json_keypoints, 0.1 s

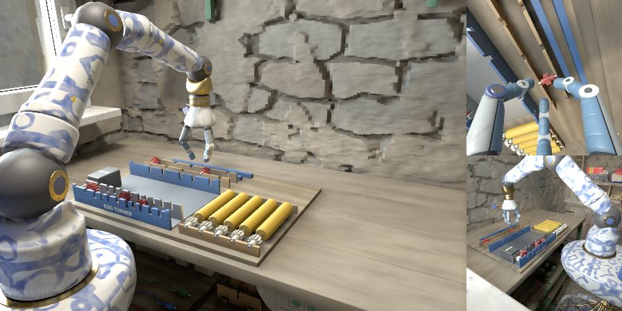R 602 63 93, -1 2 -100, 54 -84 -2, 36, tips 0 -27 147, 22 13 147, -23 13 147. Base. Camera -223 -541 433, 81 49 -32, 51 -86 -3
{"arm": {"points": [603.4, 60.6, 212.7, 586.4, 86.8, 93.4, 617.0, 39.5, 92.0], "thumb": [0.0, -26.5, 146.6], "index": [22.5, 13.2, 146.8], "middle": [-22.6, 12.7, 146.7]}, "base": [0.0, 0.0, 0.000]}

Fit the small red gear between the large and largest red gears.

{"arm": {"points": [617.0, 54.6, 203.5, 601.6, 79.2, 83.6, 630.0, 30.1, 83.4], "thumb": [0.0, -26.2, 146.8], "index": [22.8, 13.5, 146.9], "middle": [-23.0, 12.9, 146.9]}, "base": [-0.1, -0.1, 0.000]}
